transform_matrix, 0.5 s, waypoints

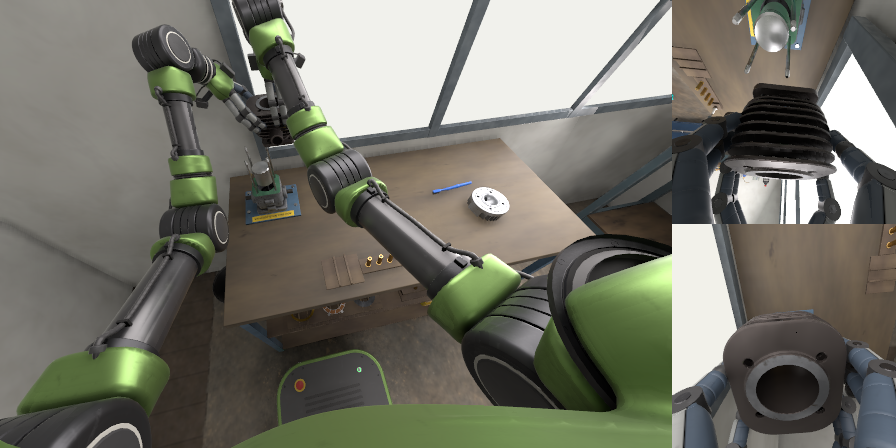R 766 3 348, -1 0 -100, -100 0 1, 97, tips 0 -56 146, 12 58 147, -12 58 147. L 766 64 337, 0 -58 -82, 100 1 0, 93, tips 0 55 145, 12 -52 147, -12 -58 146. Base. Camera 109 -12 709, 55 -13 -82, -22 -98 0
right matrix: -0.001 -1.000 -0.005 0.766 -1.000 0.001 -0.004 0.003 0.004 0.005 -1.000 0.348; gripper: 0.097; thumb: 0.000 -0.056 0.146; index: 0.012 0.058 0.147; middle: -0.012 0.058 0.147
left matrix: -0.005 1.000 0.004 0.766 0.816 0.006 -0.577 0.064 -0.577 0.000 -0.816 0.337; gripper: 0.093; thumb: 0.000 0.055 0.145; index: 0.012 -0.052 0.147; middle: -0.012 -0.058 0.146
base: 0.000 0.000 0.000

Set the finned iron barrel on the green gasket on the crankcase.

right matrix: 0.000 -1.000 -0.003 0.766 -1.000 0.000 -0.002 0.002 0.002 0.003 -1.000 0.352; gripper: 0.083; thumb: 0.000 -0.023 0.144; index: 0.012 0.028 0.146; middle: -0.012 0.028 0.146
left matrix: -0.003 1.000 0.001 0.765 0.816 0.003 -0.578 0.063 -0.578 -0.001 -0.816 0.339; gripper: 0.078; thumb: 0.000 0.020 0.142; index: 0.012 -0.027 0.145; middle: -0.012 -0.026 0.145
base: -0.004 0.054 0.000
